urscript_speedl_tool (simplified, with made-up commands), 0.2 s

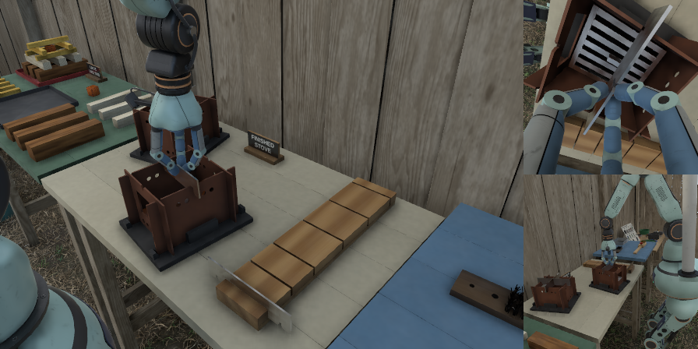R -166 397 655, -7 100 -1, 78 6 63, 6, tips 0 -11 147, 9 7 146, -8 7 146. Base. Camera 543, -2 54 84, 100 3 0

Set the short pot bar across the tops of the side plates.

speedl(in_tool([-0.002, -0.006, -0.081, 0.00, 0.00, 0.00]), a=5)
rq_move(186)
set_thumb([0.000, -0.080, -0.006])
set_index([0.064, 0.031, 0.004])
set_middle([-0.074, 0.031, -0.001])
set_base([0.000, 0.000, 0.00])
